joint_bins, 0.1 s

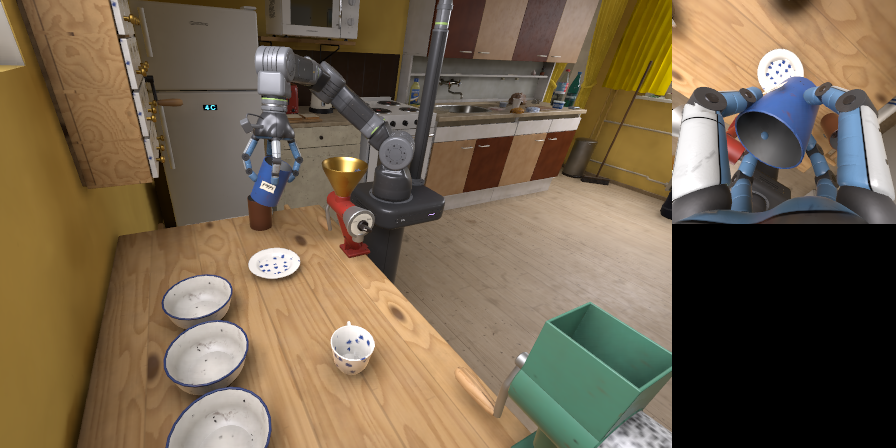R joints -49 -53 -82 88 128 -84 -29, 193 -494 237, 18 -13 -97, -97 13 -20, 69, tips 0 -43 146, 41 -1 146, 0 41 146, -41 1 146. Camera 932 -685 532, -78 39 -49, 43 90 5

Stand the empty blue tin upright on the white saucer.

123 120 122 124 131 130 134 91 128 128 128 128 128 128 128 128 128 128 128 128
